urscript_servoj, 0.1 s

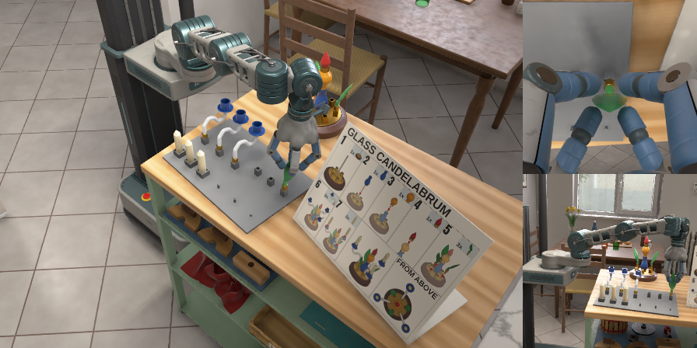R joints 15 4 64 23 -70 96 102, 700 -158 110, -1 -9 -100, 64 -77 7, 31, tips 0 -25 157, 25 0 157, 0 25 157, -25 0 157. Torso joints 587. Base. Camera 1267 -898 1042, -47 51 -72, 74 67 0
servoj([0.2598, 0.0709, 1.1134, 0.4036, -1.2285, 1.6673, 1.7776])
rq_move(206)
set_thumb([0.000, -0.025, 0.157])
set_index([0.025, 0.000, 0.157])
set_middle([0.000, 0.025, 0.157])
set_ring([-0.025, 0.000, 0.157])
set_torso([0.587])
set_base([0.000, 0.000, 0.0000])

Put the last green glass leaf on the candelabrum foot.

servoj([0.2646, 0.0735, 1.1343, 0.3861, -1.2514, 1.6659, 1.7937])
rq_move(207)
set_index([0.024, 0.000, 0.157])
set_middle([0.000, 0.024, 0.157])
set_ring([-0.026, 0.000, 0.157])
set_base([0.000, 0.000, -0.0001])
